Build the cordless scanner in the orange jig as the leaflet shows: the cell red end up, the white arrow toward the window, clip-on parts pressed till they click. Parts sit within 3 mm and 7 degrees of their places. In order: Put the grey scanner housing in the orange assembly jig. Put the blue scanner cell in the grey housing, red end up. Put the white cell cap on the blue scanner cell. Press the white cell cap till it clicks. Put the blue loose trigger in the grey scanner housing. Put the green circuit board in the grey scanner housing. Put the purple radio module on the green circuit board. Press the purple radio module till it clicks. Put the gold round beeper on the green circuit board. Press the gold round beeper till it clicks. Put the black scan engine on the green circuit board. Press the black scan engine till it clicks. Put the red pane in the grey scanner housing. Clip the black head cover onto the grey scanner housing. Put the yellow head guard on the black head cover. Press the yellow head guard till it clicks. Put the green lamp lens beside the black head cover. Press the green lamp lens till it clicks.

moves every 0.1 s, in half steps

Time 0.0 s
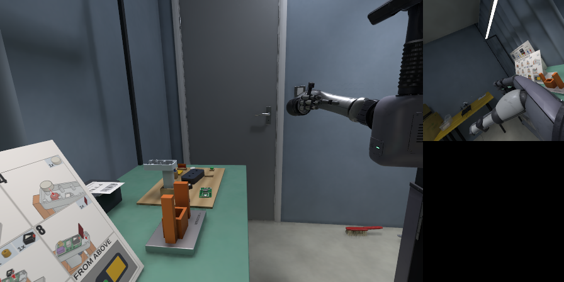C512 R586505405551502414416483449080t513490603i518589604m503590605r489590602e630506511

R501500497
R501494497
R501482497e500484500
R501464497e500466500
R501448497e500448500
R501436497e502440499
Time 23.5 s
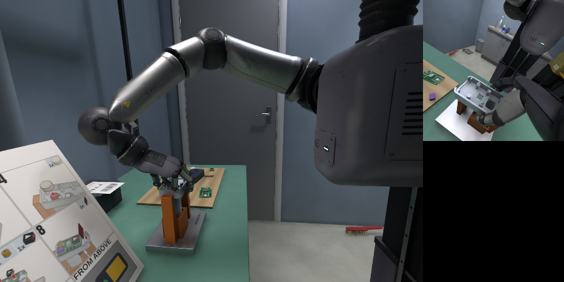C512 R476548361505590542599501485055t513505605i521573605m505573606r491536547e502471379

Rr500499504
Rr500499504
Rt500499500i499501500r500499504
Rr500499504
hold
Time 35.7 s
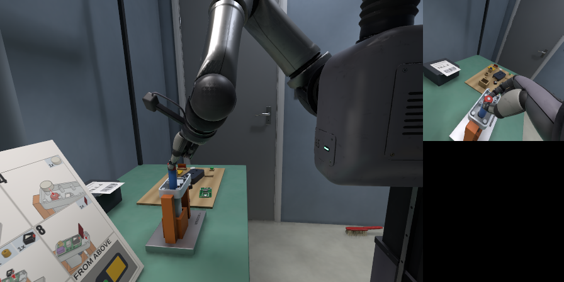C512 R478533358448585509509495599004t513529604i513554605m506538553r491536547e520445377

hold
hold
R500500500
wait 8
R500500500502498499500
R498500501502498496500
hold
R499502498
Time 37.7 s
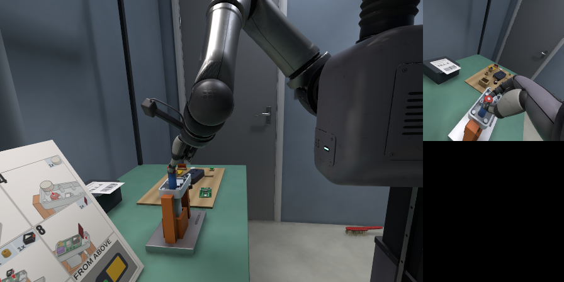C512 R477536359450586509508494600004t513529604i513554605m506538553r491536547e519447376

R500514500
R502514499e494504487
R502514499e496504486
R502514499e494506487
R502512499
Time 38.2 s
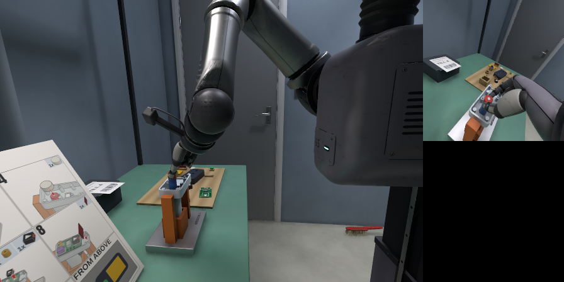C512 R477539359450586509508494600004t513529604i513554605m506538553r491536547e517448374

R502512499
R502512499
R502514499
R499514498
R499514498
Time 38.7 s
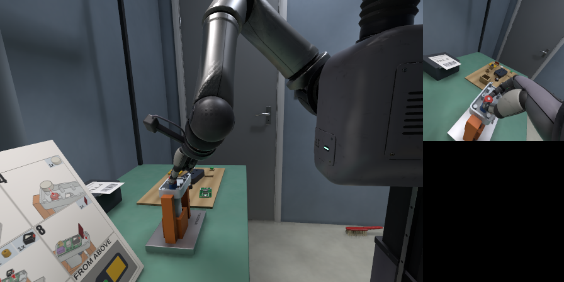C512 R477542359450586509508494599004t513529604i513554605m506538553r491536547e516449373

R500514500
R502514499
R502514499
R502512499
R502512499
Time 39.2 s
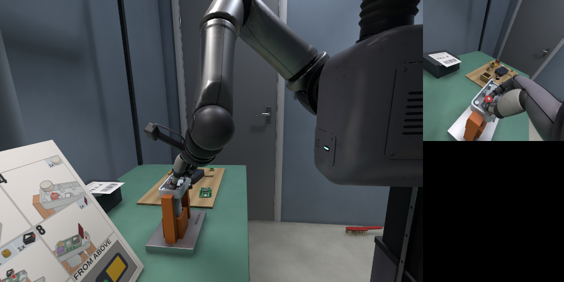C512 R477545359450586509508494600004t513529604i513554605m506538553r491536547e514451371

R502512499
hold
hold
hold
R501500502t500508497i502490497
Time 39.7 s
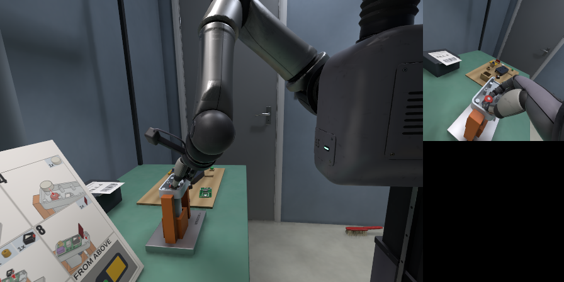C512 R477547359450586509508494600004t513529604i513554605m506538553r491536547e513452371

Rt500502499i500497499
Rt500499500i500501500
Rt500498500i500503500
R500496500t500497500i500504500
R500490500i500502500
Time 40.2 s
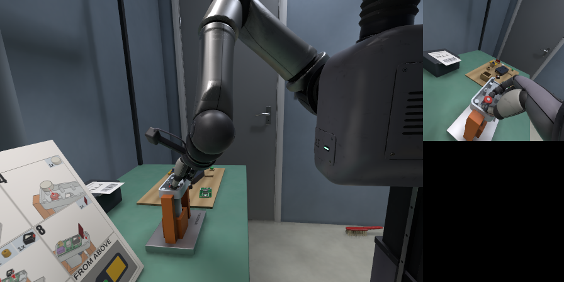C512 R477547359450586509508494600008t513526604i513557605m506538553r491536547e513452371

R500478500i500499500
R502462503
R505446526501502502500t500499500
R507438555t500497500m500499504r500499504
R508458590499502503500i500501500m500499506
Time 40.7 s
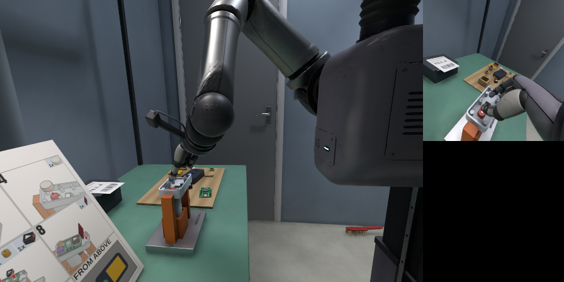C512 R477539363449586510508494599010t513524604i513556605m506537554r491536548e518447377

R510486615498502501500m500499506r500499504
R513510630498502501500m500500502r500499505
R514518632498502501500m499500502
R514518632498502504500r500499503
R515518631m500500502
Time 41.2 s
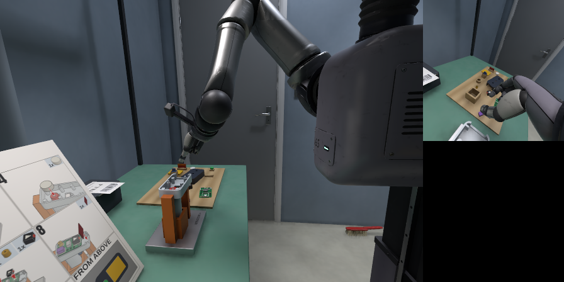C512 R479539390448585509510496599012t513522604i513557605m505536560r491534554e528444396

R515518633499504503500m500500502r500500501
R515518633499504503500
R514518632499504503500
R514516632m500501501
R514516632500502504500
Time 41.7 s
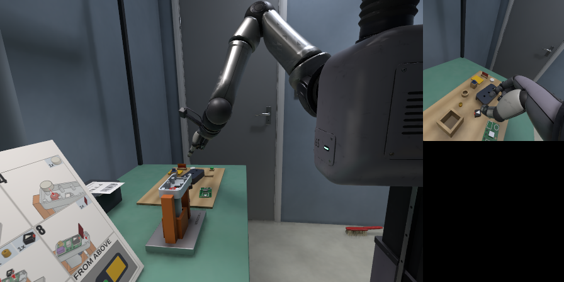C512 R482543418447584508512497599012t513522604i513557605m505536562r491534555e539446412

R514516632500504504500
R514518632499504503500
R512516633499504503500
R512520633499502503500
R511524631499502503500
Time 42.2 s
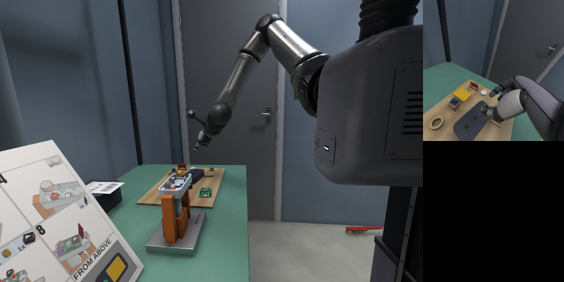C512 R484547447445583508513499599012t513522604i513557605m505537562r491534555e548451422

R506542620499502503500e497544535
R497562606499502503500
R489584579
R482592552
R483578525
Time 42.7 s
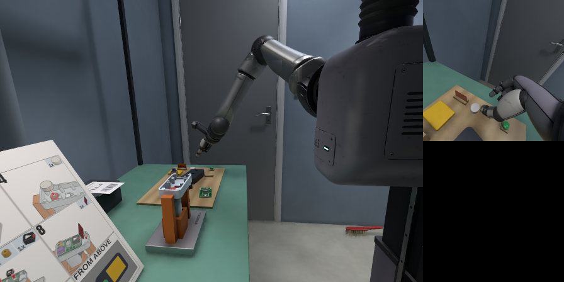C512 R483561469444582508514500599012t513522604i513557605m505537562r491534555e546465431

R487556509501502502500
R490528499
hold
hold
hold
hold
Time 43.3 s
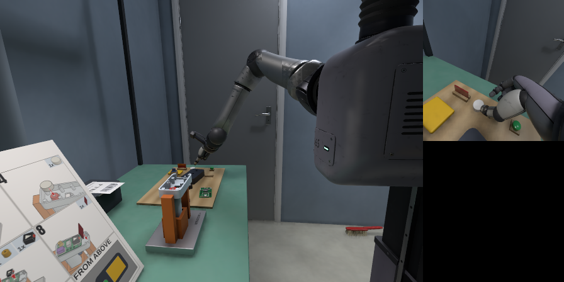C512 R481569471443582509515500599012t513522604i513557605m505537562r491534555e543472434

hold
hold
R500498496
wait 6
R497504499t500493500i500506500
R493512500
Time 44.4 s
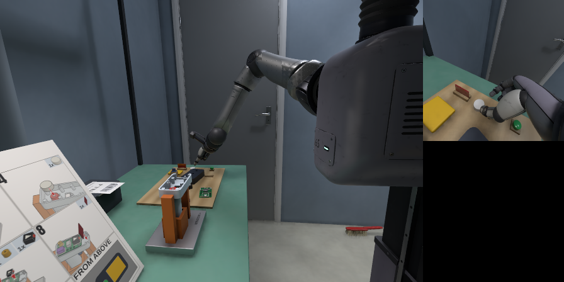C512 R481569470444582509515500599017t513519604i513560605m505537562r491534555e543472434

R484526501
R478534502498500501500
R479534501
R484524501
R492512498
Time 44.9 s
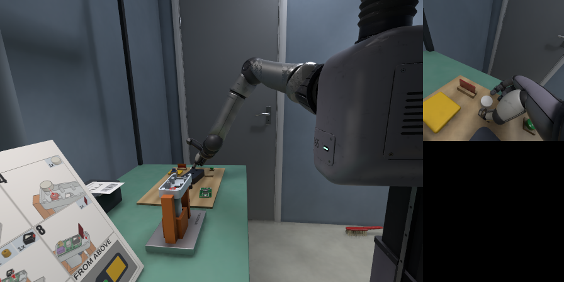C512 R477576471443582508515500599022t513515604i513563605m505537562r491534555e539478434

hold
hold
hold
Rt500505500i500496500
hold
Ri500496500
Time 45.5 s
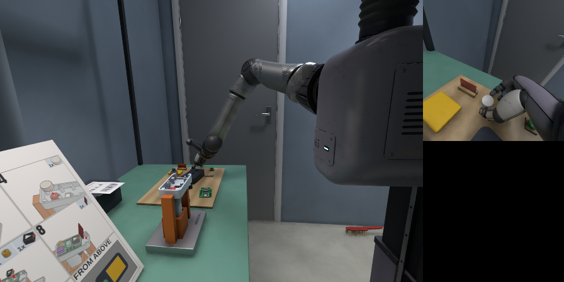C512 R477576471443582508515500599016t513519604i513560605m505537562r491534555e538479434

Rt500504500i500496500
R499498498
Rt500503500i500496500
Rt499504500i500496500
Rt499500500i500501500
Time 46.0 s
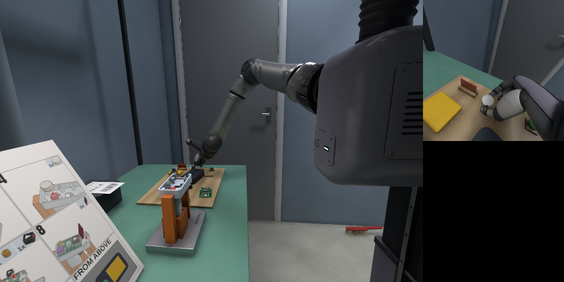C512 R477576471443582508515500599011t513522605i513557605m505537562r491534555e538479434

Rt500504499i501496499m500500499r500500499
Rt500508498i501492498m500500497r500500497
hold
Rt500506499i500494499m500500497
Rt500504499i500497499m500500497r500500498
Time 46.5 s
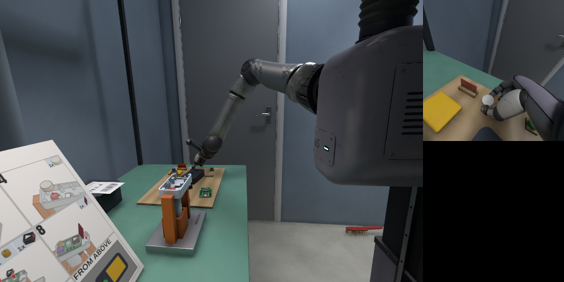C512 R477576471443582508515500599010t513523604i513556605m505537559r491534552e538479434

Rt500503499r500500498
Rm500500498r500501498
hold
R501496497
R501490497
R501472497
R501446497
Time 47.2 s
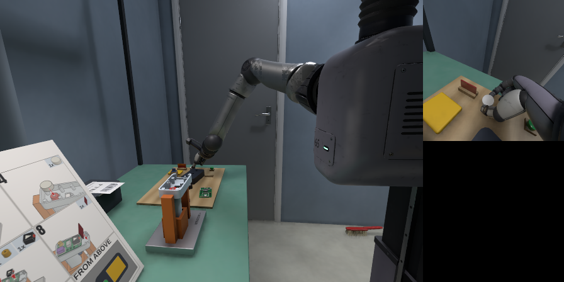C512 R477575471443582508515500599011t513523604i513556605m505537556r491535550e539478434

R500418488
R500396474
R501390450
R500398423499498498500t501505499
R501420399t501506499i501495499
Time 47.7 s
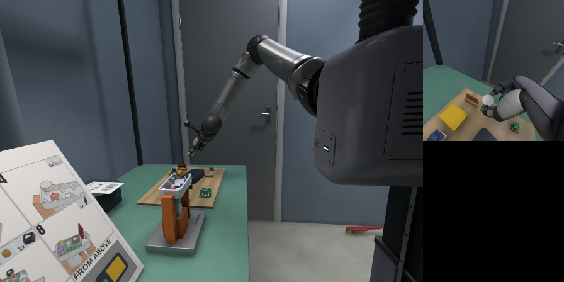C512 R477555464443582508515501599011t513523604i513556605m505537556r491535550e543460427

R500444383499496498500i501494499m500500499r500500499e508442457
R500464371500496500500t501507499i501493499
R498476368500494500500t501508498m500500498r500501498
R498480365
R498480365497494499500i501492498m500501498r500501498
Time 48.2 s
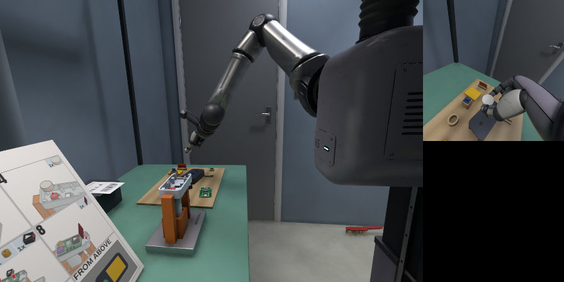C512 R477546438443582506512501599010t514524604i513556605m506537555r491536548e542450418

R500480364
R500480367497494499500
R500480367
R500480367498494501500
R500480367498494501500
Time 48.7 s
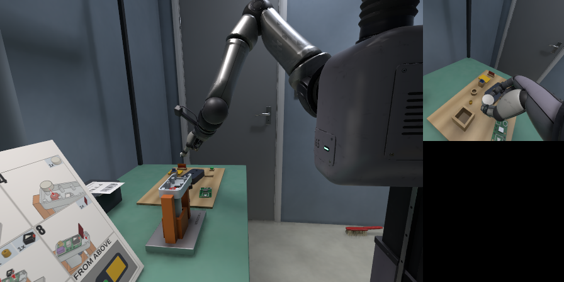C512 R477542409443582503508502600010t514524604i513556605m506538553r491536547e535445406

R501480366
R500482367499494498500
R500480364
R498480365497494499500
R498480365
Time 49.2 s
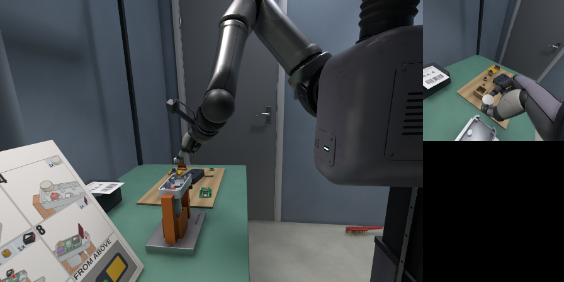C512 R477538380443582501505503600010t514524604i513556605m506538553r491536547e527443391

R499494377498494501500
R500518393
R500536423
R501542457t500504499i500494498
R499532484t500503500i500496499m500499501r500500501
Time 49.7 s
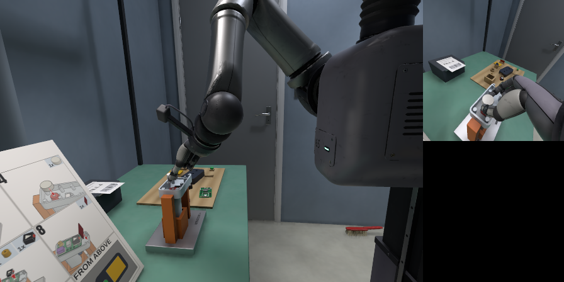C512 R477541359443582499502503600010t514524604i513556605m506538553r491536547e519446376

Rm500499502r500499502
Rm500499503r500499503
hold
hold
R502500499
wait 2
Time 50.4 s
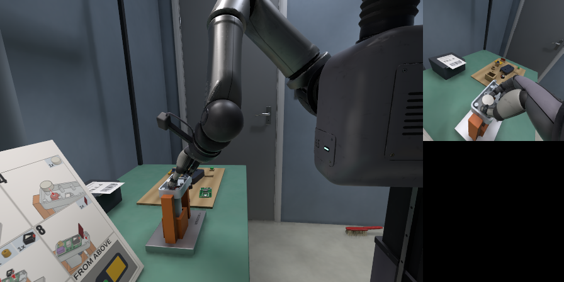C512 R477543359443582499502503600010t513523605i513556605m506537556r491535550e518448374

hold
hold
hold
hold
hold
R501500502
hold
hold
hold
R501498497
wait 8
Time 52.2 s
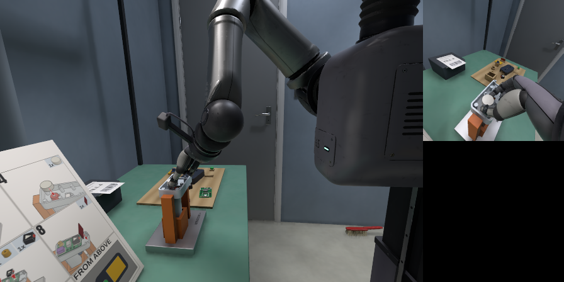C512 R477543359443582499502503600010t513523605i513556605m506537556r491535550e518448375

R501502497504500502500
R501504497506500501500
R501508497
R501510497503500501500
R502514499
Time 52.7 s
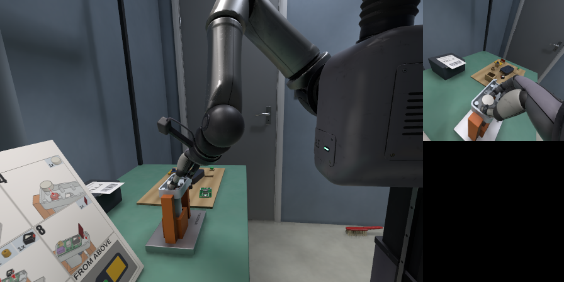C512 R477545359442582501502501600010t513523605i513556605m506537556r491535550e516449372

R502514499
R502512499
hold
Rt499504499m500500501
R499502498
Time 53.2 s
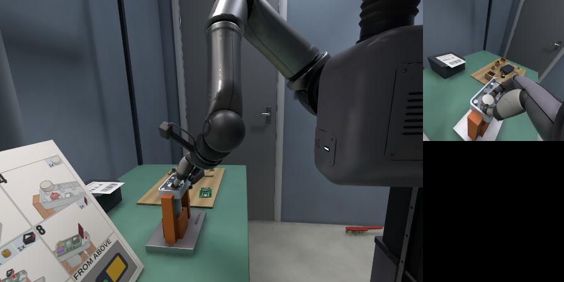C512 R477547359442581501502501600010t514524605i513556605m506537557r491535550e515450371

Rt498505499i501494499
Ri501493498m500500499r500500499
Rt498506498i501492498m500501498
Rt498507498i501491498m500500498r500501498
R501498497m500500498
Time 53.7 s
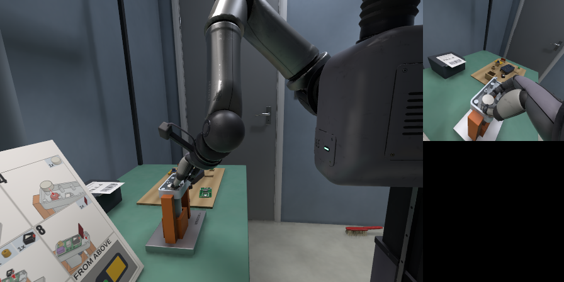C512 R477547359442581500502501600009t514524604i512556605m506537555r491536548e515450371

R501490497m500501498r500501498
R502484499m500501498
Rt499504499i501494499
R502492499t500503499i501496499m500500501r500499501
Rm500499503r500499502
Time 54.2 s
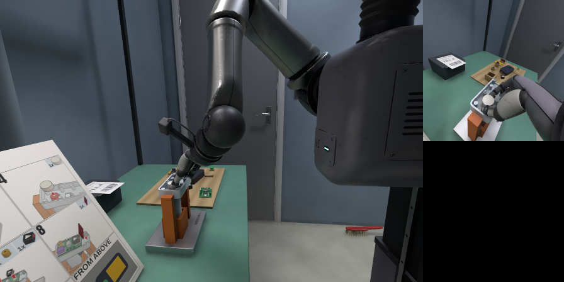C512 R477545359442581501502501600011t512523604i513556605m506538554r491536548e516449372

Rr500499503
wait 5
R500500500
R498500501503500501500
R498502501t501504499m500500501
hold
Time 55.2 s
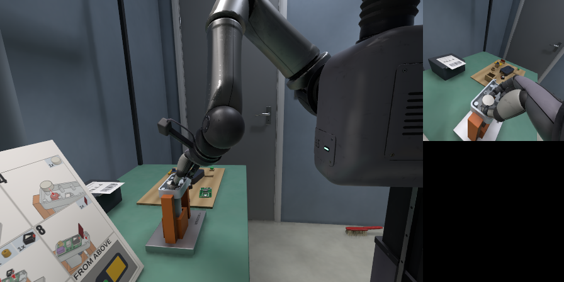C512 R477545359442581501502500600010t512523604i513556605m506537556r491535550e516449372

R502504499
R502508499
R502512499
R501512497
R499508498
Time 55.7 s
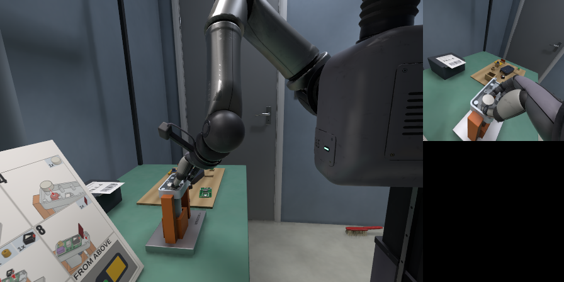C512 R477547359442581502502500600010t514524604i513556605m506537557r491535550e515450371

R500498500
hold
hold
hold
hold
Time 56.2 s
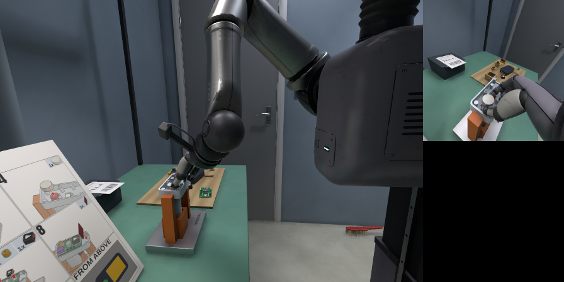C512 R477546359442581501502500600010t514524604i513556605m506537557r491535550e515450371

hold
R501494497
R501490497501500502500
hold
hold
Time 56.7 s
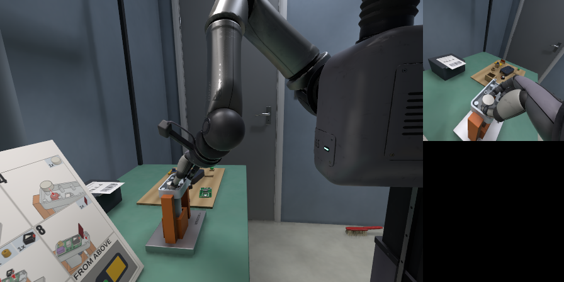C512 R477545359441581502502499600010t513523604i513556605m506537557r491535550e516449371

hold
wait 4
R499500498502500499500
R501500497508500497500
R501502497t501503500
R501502497506500498500
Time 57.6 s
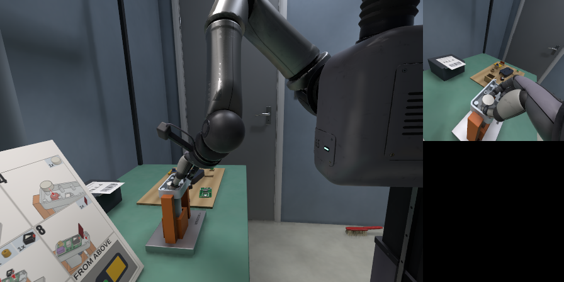C512 R477546359442581504502496600010t513523604i513556605m506537557r491535550e515450370

R500504500
R500508500
R500512500
R501512497
R501498497
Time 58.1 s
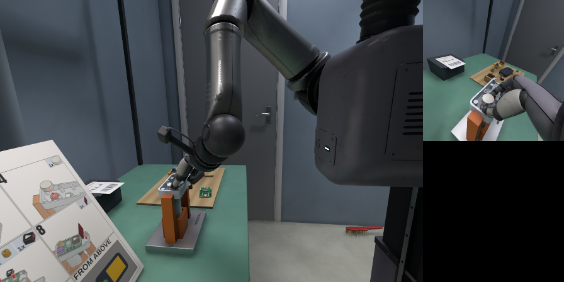C512 R477547359442581505502495600009t516524604i513556605m506537557r491535550e514451369

R499496498
hold
hold
hold
hold
R500498500t499502499i500496499
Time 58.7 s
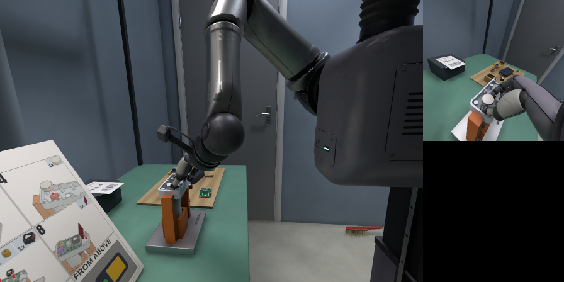C512 R477546359442581505502496600010t514524604i513556605m506537557r491535550e515450369

R501498502t500501500i500499500
Rt500499500i500501500
Rt500498500i500503500
R500490500
R500480500
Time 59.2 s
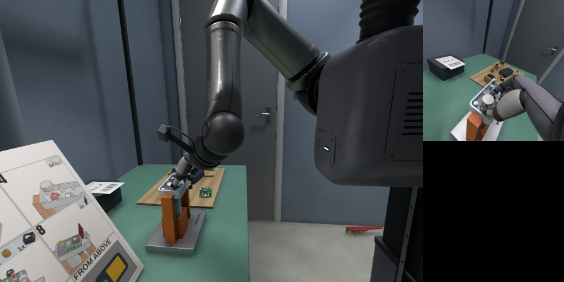C512 R477546360442582505502495600013t514522604i513559605m506537557r491535550e515450369

R501480497496500500500i500499500
R501486497491500501500t500498500i500499500m500500502r500499502
R501494497491500501500t499498500m500500504r500499503
Ri500501500m500500504r500499504
Rm500500502
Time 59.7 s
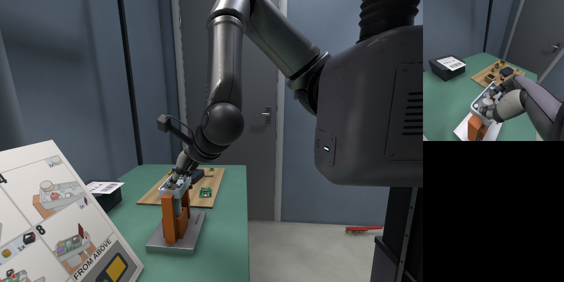C512 R477543359442581501502500600015t513520604i513559605m506537560r491534553e517448373

Rm500500502r500500502
hold
R502498499t500497500i500502500
R502492499
R503486501
R509478499
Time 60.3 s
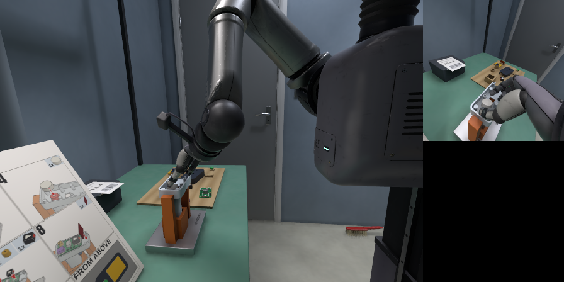C512 R477542359442581501502500600019t513517604i513561605m506537562r491534555e518447373

R518474498
R521476499
R518482498
R512490500
hold
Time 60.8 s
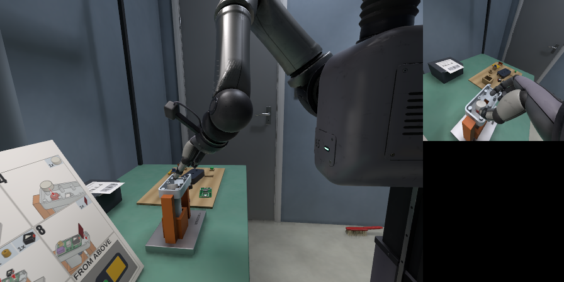C512 R480538359442581501502500600019t513517604i513561605m506537562r491534555e521444375

hold
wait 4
R499500498498502497500t500501500
R499498498496506493500
R496498500490512488500
R494496502485518484500
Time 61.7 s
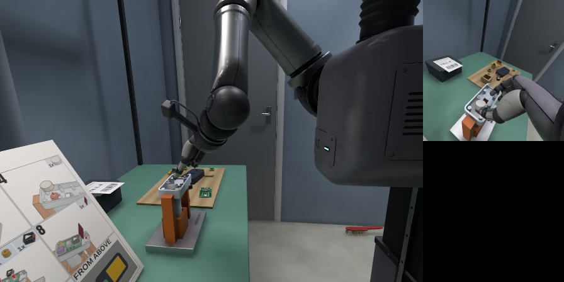C512 R480538359445583501505502600018t513518604i513561605m506537562r491534555e521444377

R493496504480522480500
R492496505476524477500
R492496505473524477500
R492496505473524477500
R492496505473522480500
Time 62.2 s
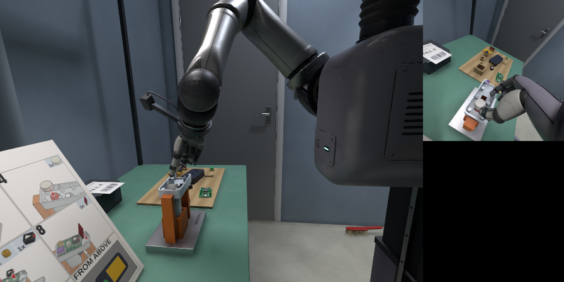C512 R479538360459591494524517596018t513518604i513561605m506537562r491534555e521447388

R492496505473522480500
R492498505472520482500
R493498504474518486500
R495498503482512490500
R498498501487508494500
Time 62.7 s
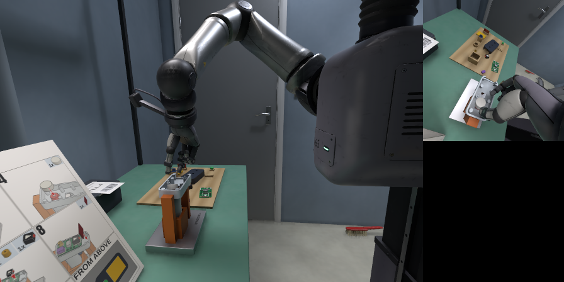C512 R478537361469593481540531586018t513518604i513561605m506537562r491534555e521451398

R499498498493504497500
hold
hold
R500498500
hold
hold
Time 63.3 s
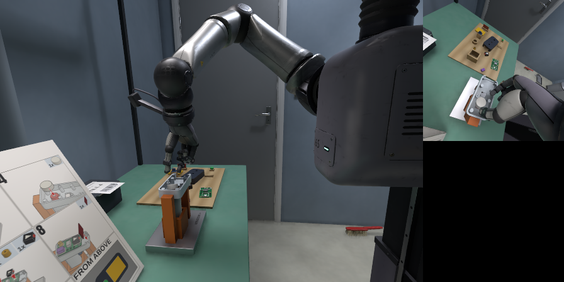C512 R477537362470593479542533585018t513518604i513561605m506537562r491534555e521452400

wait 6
R501502497500498500500i500499500
R502504499500494500500
R502508499499486503500
R501514502499478506500
R499522503497472507500
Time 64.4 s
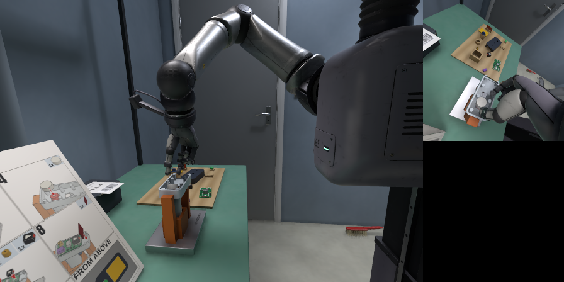C512 R477539362470592477535533587018t513518604i513560605m506537562r491534555e521452400

R498530501497470507500
R497534499499476506500
R497532495
R497524495
R497516495
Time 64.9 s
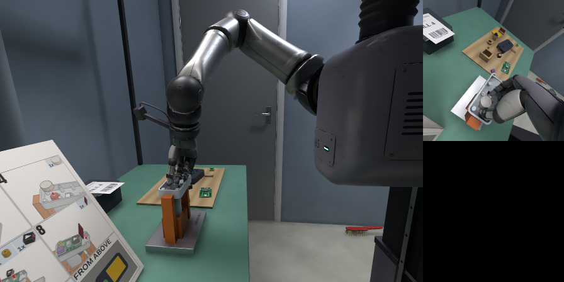C512 R477545362471591471521535591018t513518604i513560605m506537562r491534555e519454401

hold
hold
Rm499500501
hold
hold
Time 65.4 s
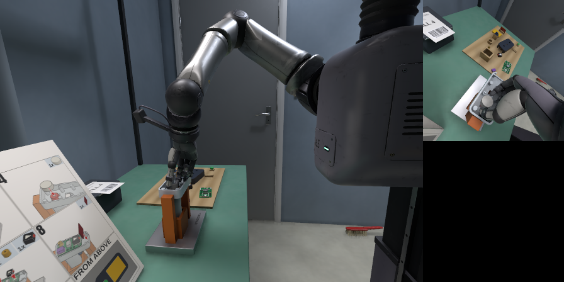C512 R476546361471591472521535591018t513518604i513560605m505536562r491534555e519455401

Rt500505500i500496500
hold
Ri500495500
Rt499504500i500495500
Rt499499500i500497500
